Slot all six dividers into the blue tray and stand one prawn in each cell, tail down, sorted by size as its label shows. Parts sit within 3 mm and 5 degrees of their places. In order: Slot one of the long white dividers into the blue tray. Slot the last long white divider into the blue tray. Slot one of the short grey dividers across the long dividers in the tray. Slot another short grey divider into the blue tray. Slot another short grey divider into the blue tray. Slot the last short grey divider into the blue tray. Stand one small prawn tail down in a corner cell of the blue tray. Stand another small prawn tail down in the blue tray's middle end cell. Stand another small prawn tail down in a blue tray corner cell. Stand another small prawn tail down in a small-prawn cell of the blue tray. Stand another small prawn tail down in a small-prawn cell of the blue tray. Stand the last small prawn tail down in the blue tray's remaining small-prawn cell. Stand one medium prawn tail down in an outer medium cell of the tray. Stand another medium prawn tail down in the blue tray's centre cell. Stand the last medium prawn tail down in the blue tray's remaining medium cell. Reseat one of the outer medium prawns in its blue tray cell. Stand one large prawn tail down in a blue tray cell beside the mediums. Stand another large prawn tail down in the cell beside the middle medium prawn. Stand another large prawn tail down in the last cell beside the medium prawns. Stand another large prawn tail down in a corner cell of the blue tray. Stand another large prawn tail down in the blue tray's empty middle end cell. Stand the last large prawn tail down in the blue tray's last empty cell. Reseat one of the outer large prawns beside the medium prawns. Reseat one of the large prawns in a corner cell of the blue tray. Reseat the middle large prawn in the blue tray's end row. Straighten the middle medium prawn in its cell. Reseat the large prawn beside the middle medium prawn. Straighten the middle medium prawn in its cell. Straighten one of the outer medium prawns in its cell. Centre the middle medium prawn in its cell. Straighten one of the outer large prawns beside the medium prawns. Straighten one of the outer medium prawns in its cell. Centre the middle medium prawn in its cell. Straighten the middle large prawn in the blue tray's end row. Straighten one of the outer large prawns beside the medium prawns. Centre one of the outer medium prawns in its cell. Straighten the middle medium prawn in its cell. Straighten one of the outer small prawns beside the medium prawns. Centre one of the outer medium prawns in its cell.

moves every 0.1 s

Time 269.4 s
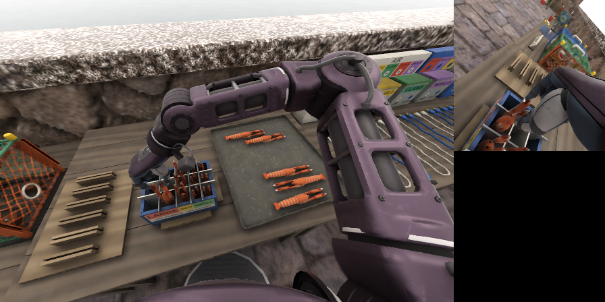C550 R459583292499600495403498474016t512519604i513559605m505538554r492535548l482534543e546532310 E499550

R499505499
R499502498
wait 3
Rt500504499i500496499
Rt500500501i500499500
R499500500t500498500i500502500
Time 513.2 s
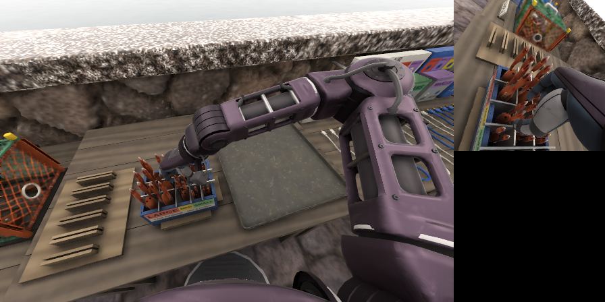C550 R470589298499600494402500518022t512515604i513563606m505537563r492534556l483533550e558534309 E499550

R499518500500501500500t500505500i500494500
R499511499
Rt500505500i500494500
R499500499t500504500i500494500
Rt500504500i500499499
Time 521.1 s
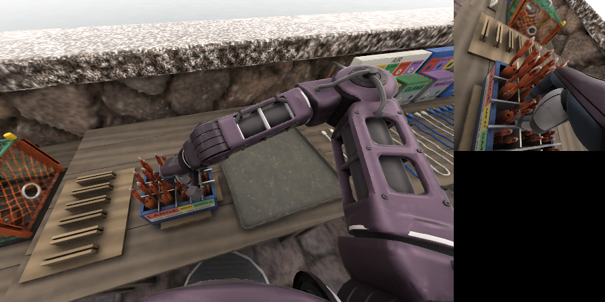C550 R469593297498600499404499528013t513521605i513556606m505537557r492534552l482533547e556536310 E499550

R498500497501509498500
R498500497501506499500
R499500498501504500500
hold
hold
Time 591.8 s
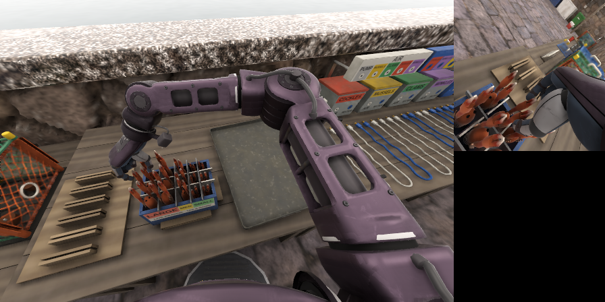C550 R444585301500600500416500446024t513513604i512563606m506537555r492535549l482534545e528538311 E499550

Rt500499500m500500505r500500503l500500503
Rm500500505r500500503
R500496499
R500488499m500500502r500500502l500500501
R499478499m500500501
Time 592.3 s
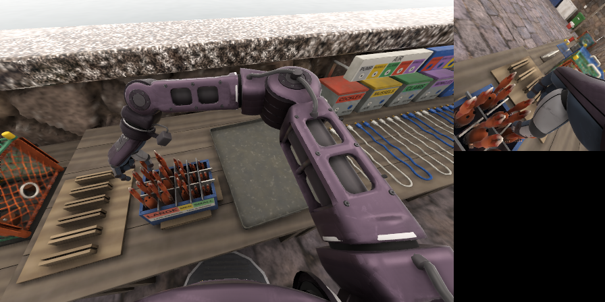C550 R444583301500600500416500446027t513512604i512566605m506537561r492535554l482534548e528537311 E499550

R498469500r500500501l500500501
R497468502r500499501
R496473505l501499502
R496482504
R498491502
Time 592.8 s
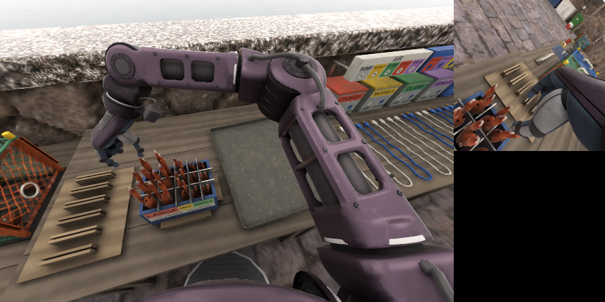C550 R442570303500600500416500446027t513512604i512566605m506537562r492534555l482533550e526532309 E499550

hold
R500500500
hold
R500500499t500501500i500499500
R504500495502503500500t500505500i500495500l500500499
R509500491504506501500t500503500i500497500l500499500
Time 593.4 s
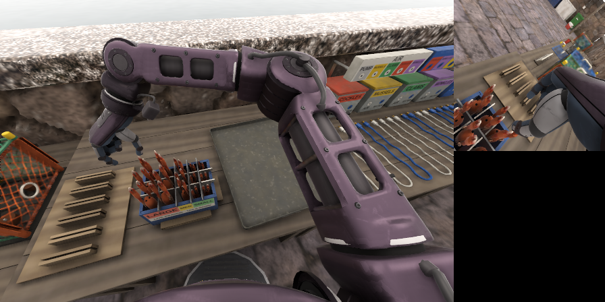C550 R443569303500600501415500447025t513513605i512565606m506537562r492534555l482533550e527531309 E499550

R518500483507511503500t500505499i500495499l500500499
R525501475510515505500t499500500i500501500l500500501e538464490
R530501471512517505500t500499500i500501500l500500501
R529500471512516505500l500500501
R522500476509513504500l500500499
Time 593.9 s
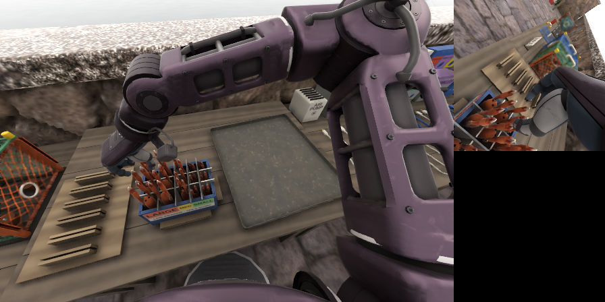C550 R454569293495598519405501469022t513515604i512563605m506537562r492534555l482533551e542512302 E499550

R514501483505508503500l500500499
R506501492502504501500
hold
hold
hold
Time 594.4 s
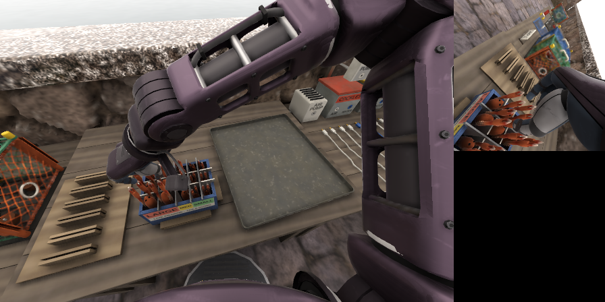C550 R458569289494597524403500476022t513515604i512563605m506537562r492534555l482533550e545505297 E499550

hold
R500506500501501500500
R500513502e495497499
R499520503502500500500
R498523504502500500500
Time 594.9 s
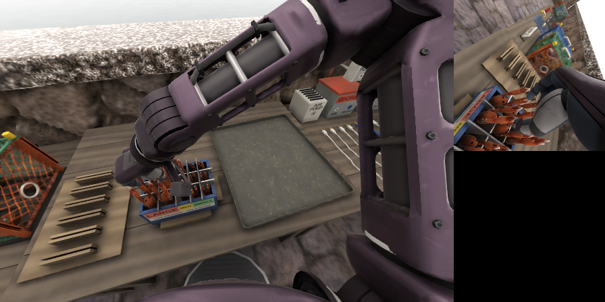C550 R458575290494596526403500477022t513515604i512563605m506537562r492534555l482533550e543505297 E499550

R498523505
R498520505501500500500
R499517504
R499514503
R499508501
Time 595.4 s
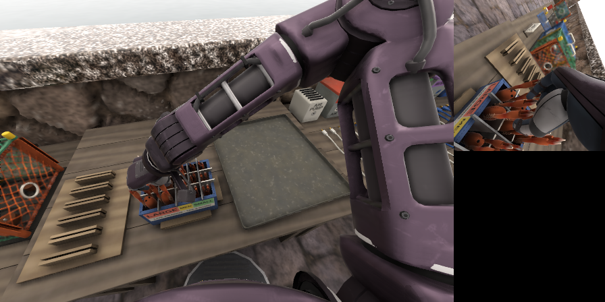C550 R458584292494596527403500477022t513515604i512563605m506537562r492534555l482533550e540510301 E499550

R499503500
hold
Rt500505500i500495500
hold
Ri500495500
Rt500501500i500498500
Rt500506499i501493499m500500499r500500499l500500499
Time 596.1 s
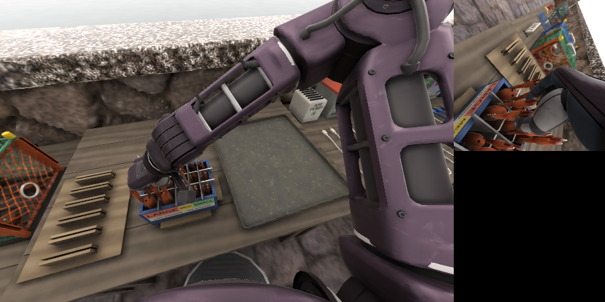C550 R458585292494596527403500477018t513518605i512561606m506537562r492534555l482533550e540511301 E499550

Rt500507498i501492498m500500497r500500497l501500498
Rt500509498i501491498
Rm500500497r500500498l501500498
Rm500500497r500500498l500500498
Rt501508499r500500498l500500498
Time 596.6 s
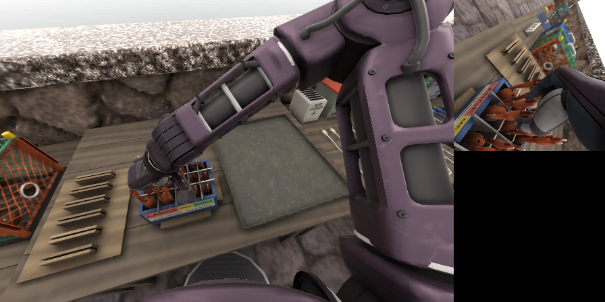C550 R458585292494596527403500477017t512518604i513559605m506537557r492533551l483533547e540511301 E499550

Rm500500497r500500498l500500498
hold
R499499500
R499498500r499501499l500501499
R499497500500499500500
R500496499500498500500
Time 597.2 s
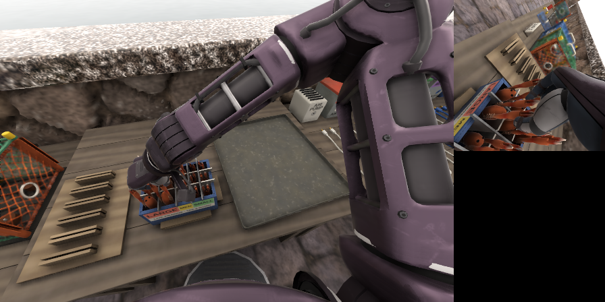C550 R458584293494596527403500477017t513518604i513559605m506537555r492534549l482534545e540510301 E499550

R501497499500496500500
R502499499500494500500e502495497
R502500499500491500500r500501499l500501499
R502499499500490500500
R501499498500490500500
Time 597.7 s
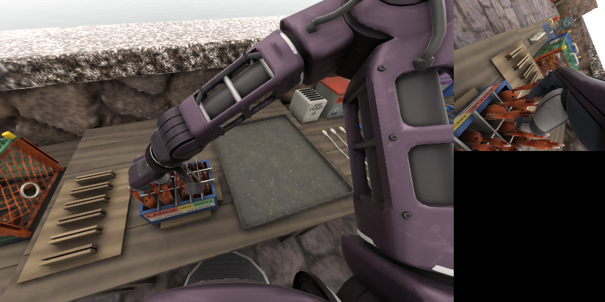C550 R459583292491596526406500465017t513518604i512559605m506537555r491535548l482535544e541509300 E499550

R501499499500491500500
R501500498500493500500
R501500499
hold
hold
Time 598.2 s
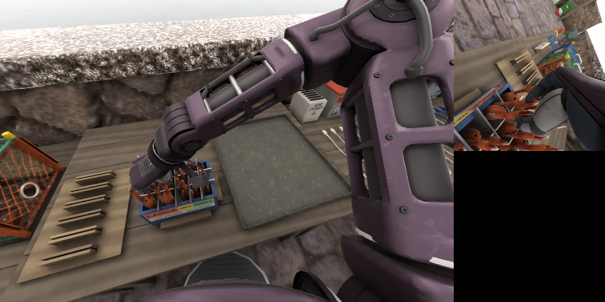C550 R459583292488596525410500457017t513518604i512559605m506537555r492535548l482535544e544513302 E499550

hold
hold
hold
R499500500
hold
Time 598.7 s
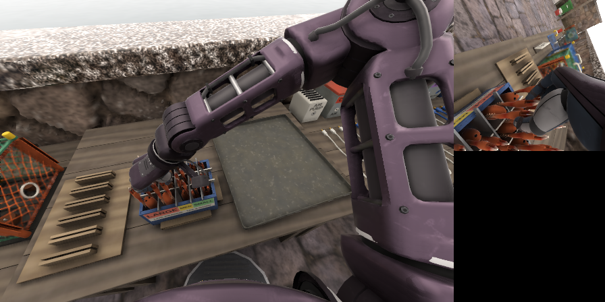C550 R459583292488596525410500457017t513518604i512559605m506537555r492535548l482535544e544513302 E499550

hold
hold
R499500500
R499500501
R498500501
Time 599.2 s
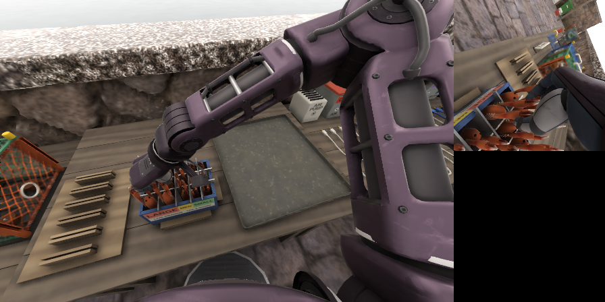C550 R459584292488596525410500457017t513518604i512559605m506537555r492535548l482535544e544513303 E499550

R498500501
R498500501
R499500502
R499501501
R499503500
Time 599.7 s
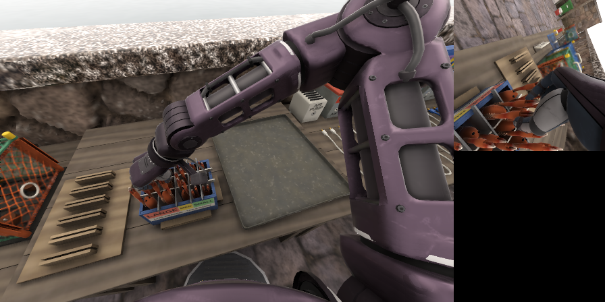C550 R458584294488596525410500457017t513518604i512559605m506537555r492535548l482535544e544514303 E499550

R499504499
R500504499
R500503499
hold
hold
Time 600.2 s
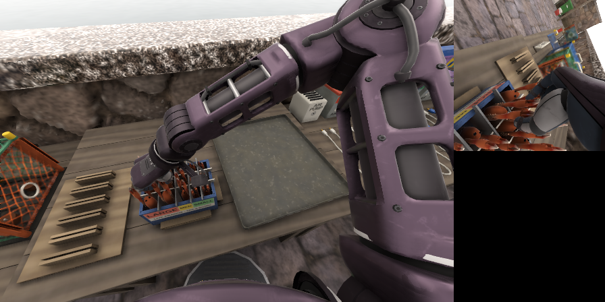C550 R458585293488596525410500457017t512518604i512559605m506537555r492535548l482535544e543514304 E499550

hold
R499500500
R499498500
R500497499
R500497499
R500498498
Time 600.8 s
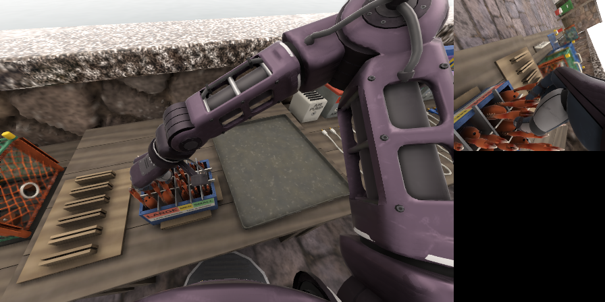C550 R459584293488596525410500457017t513518604i512559605m506537555r492535548l482535544e544514303 E499550

Re499495497
hold
hold
R500500498
R500501498
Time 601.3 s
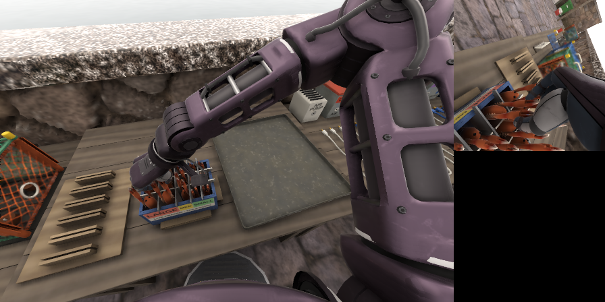C550 R459584293488596525410500457017t513518604i512559605m506537555r492535548l482535544e543513302 E499550

R500503499
R499504499
R499503499
hold
R500502500
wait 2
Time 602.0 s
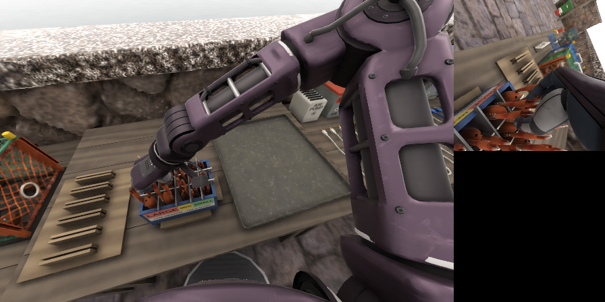C550 R459585293488596525410500457017t512518604i512559605m506537555r492535548l482535544e543513303 E499550

R499500500
R499498500
R499498500
R499497500
R499498501
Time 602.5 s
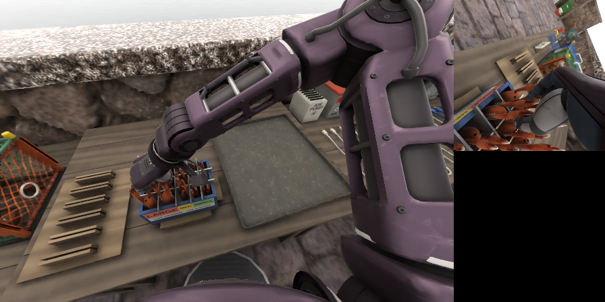C550 R459584293488596525410500457017t513518604i512559605m506537555r492535548l482535544e543513302 E499550

hold
hold
R499499500
R499500500
R499501500
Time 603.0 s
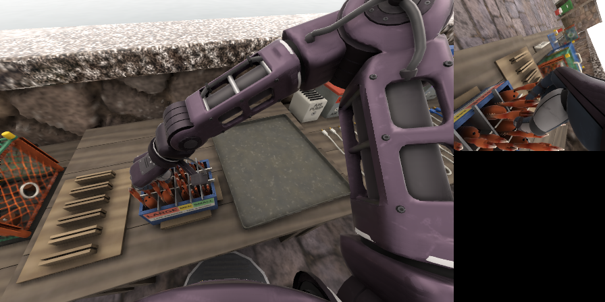C550 R458584294488596525410500457017t513518604i512559605m506537555r492535548l482535544e543513303 E499550

R499503499
R499504499
hold
hold
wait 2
R500502499
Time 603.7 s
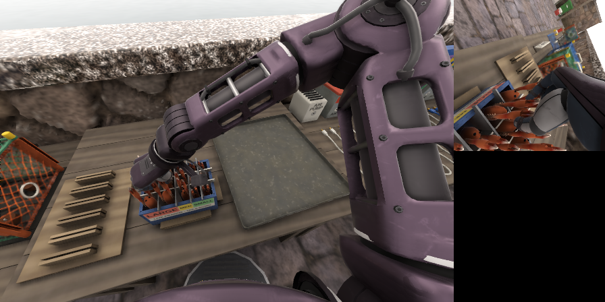C550 R458585293488596525410500457017t512518604i512559605m506537555r492535548l482535544e543513303 E499550

R501502498
R501502497
R501502497
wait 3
Rt501504499i501496499
Rt501500500i500499500
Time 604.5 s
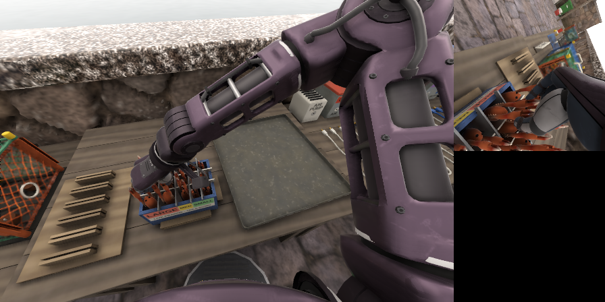C550 R459585292488596525410500457017t512518604i512560605m506537555r492535548l482535544e543513303 E499550

Rt500498500i500502500
Rt500496500i500504500
Rt500494500i500506500m500500502r500500502l500500501
Rt500496500m500501504r500498503l500498502
Rm500500505r500499505l500499502
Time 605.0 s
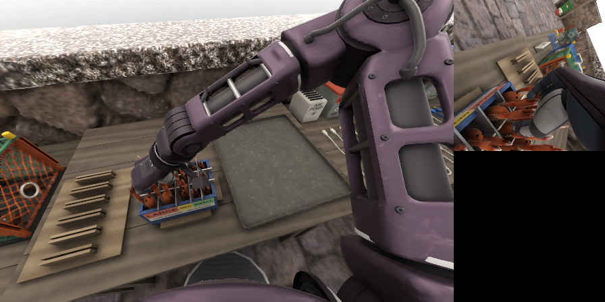C550 R459585292488596525410500457026t512512604i512566605m506537557r492534551l482534545e543513303 E499550

Rm499500506l501498503
R500498499r500501503
R501492497m499500505r500500502l501499502
R501485495m500500505r500500502
R502478493m500500501l500500501
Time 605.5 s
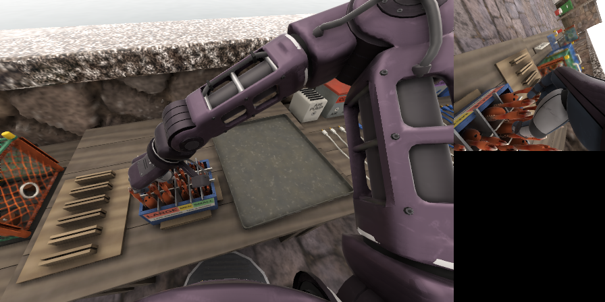C550 R459581291488596525410500457027t512512604i512567605m505537565r492534555l482532548e544512302 E499550

R503472492m500500499l500500501
R503466491e512488491
R503467491m500500499l500500501
R502474492
R501485495l500501501
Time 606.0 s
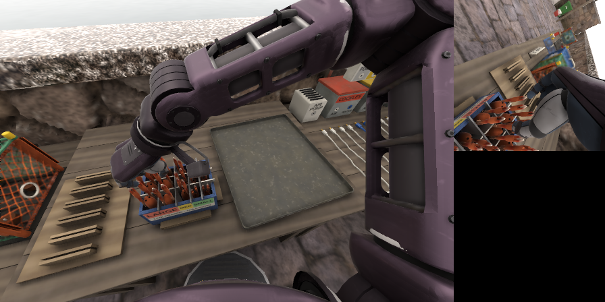C550 R461567288488596525410500457027t512512604i512567605m505537563r492534556l482532550e549507298 E499550

R500493498
hold
hold
hold
R498502501498499499500t500501500i500499500
R497504502495498497500
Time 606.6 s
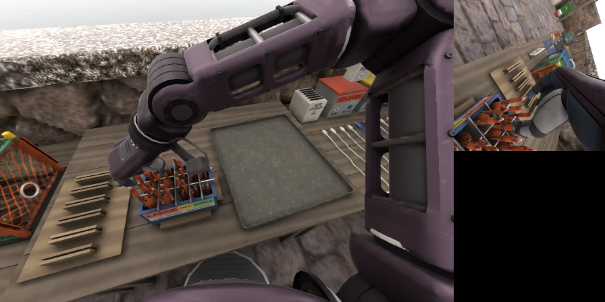C550 R461566288489597523410500456026t512512604i512566605m505537563r492534556l482533550e550507299 E499550

R496507504491496495500
R496509505489495493500
R496508505490495494500
R497506503493496496500
R498503500496498498500
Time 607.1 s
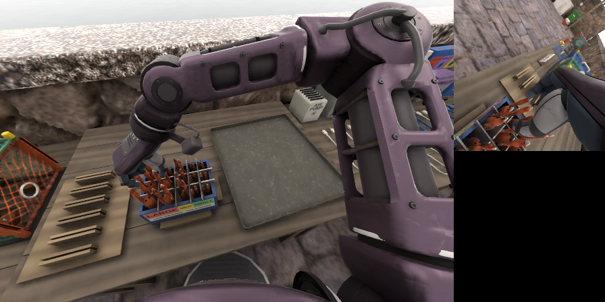C550 R460570289496600508414501450026t512513604i512566605m505537563r492534556l482533550e546518305 E499550

hold
hold
hold
R499506500
R500512500501500500500
R500519501501499500500e499505502
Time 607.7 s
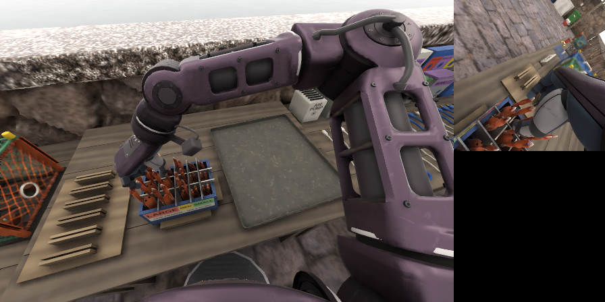C550 R460572289497600507414501450026t512513604i512566605m505537563r492534556l482533550e546520306 E499550

R500522501e499506503
R499523501
R499521501
R499518501
R499515500
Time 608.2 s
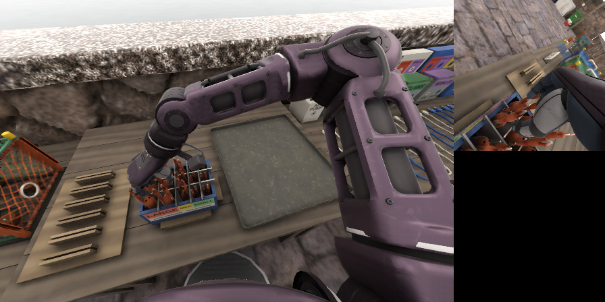C550 R460582290497600508414501449026t512513604i512566605m505537563r492534556l482533550e545524308 E499550

hold
R499503499
hold
Rt500505500i500495500
hold
Ri500495500
